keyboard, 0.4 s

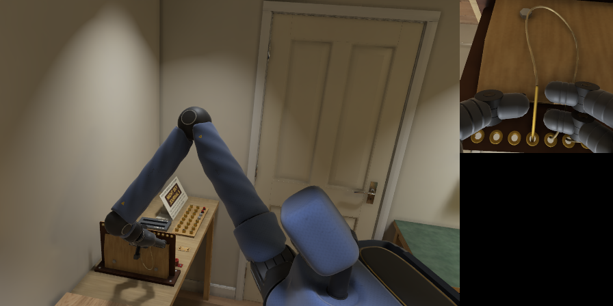R -277 883 1252, 13 69 71, -98 0 18, 14, tips 0 -19 158, 15 17 160, -15 19 160. Base. Camera 1073, 2 33 94, 100 -7 0

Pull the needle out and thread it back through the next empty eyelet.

> a3 f11 s14 k2 x1 middle 0 -1 0
